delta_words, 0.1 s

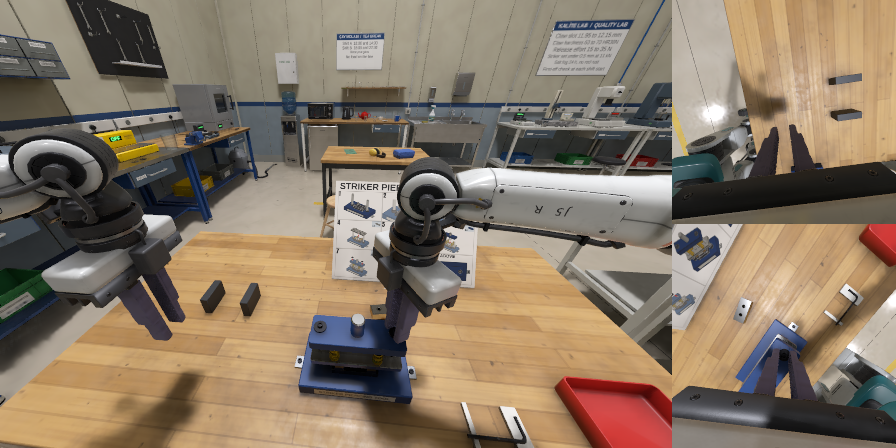R 106 355 245, 1 100 0, 37 0 -93, 18. L -270 322 229, 0 100 0, 9 0 100, 20. Base. Camera 500, 0 51 86, 100 0 0

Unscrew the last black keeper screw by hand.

R right 0 cw 29 L right 0 B500500500
